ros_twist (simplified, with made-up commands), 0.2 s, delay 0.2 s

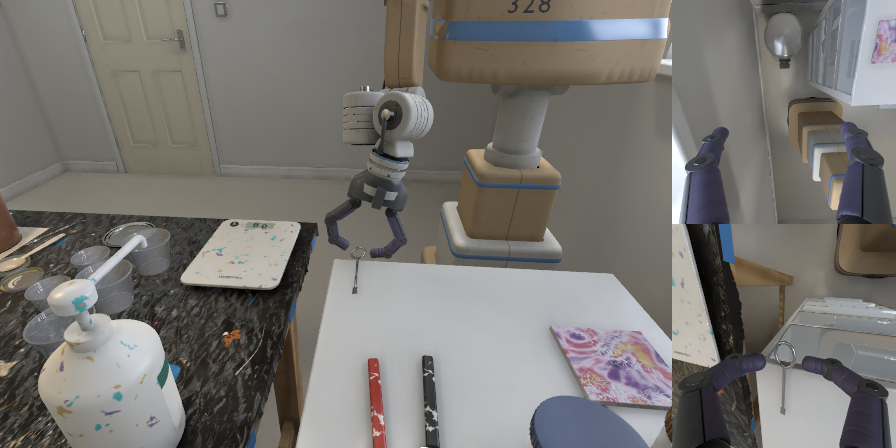R 386 -350 158, 10 -26 -96, 1 97 -26, 37, tips 0 -27 130, 0 26 130. L 455 280 417, 0 0 -100, 0 -100 0, 126, tips 0 75 146, 0 -74 147. Camera 914 -324 514, -87 -10 -49, -11 99 -1

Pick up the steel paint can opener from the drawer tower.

right_twist: {linear: {x: -0.001, y: 0.002, z: -0.013}, angular: {x: 0.00, y: 0.00, z: 0.00}}
right_gripper: {position: 0.038}
right_thumb: {thumb_x: 0.000, thumb_y: 0.000, thumb_z: 0.000}
right_index: {index_x: 0.000, index_y: 0.000, index_z: 0.000}
left_twist: {linear: {x: 0.000, y: 0.000, z: 0.000}, angular: {x: 0.00, y: 0.00, z: 0.00}}
left_gripper: {position: 0.126}
left_thumb: {thumb_x: 0.000, thumb_y: 0.000, thumb_z: 0.000}
left_index: {index_x: 0.000, index_y: 0.000, index_z: 0.000}
